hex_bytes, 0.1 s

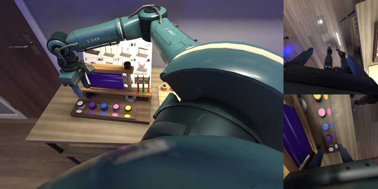R -260 402 387, -1 100 0, -11 0 -99, 50. L -388 256 -33, 0 100 0, 56 0 83, 110. Base. Head -56 48. Camera 593, 0 74 67, 100 0 0

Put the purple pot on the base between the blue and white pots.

7FE8647098008008008AB800800800800800800000800800800800800
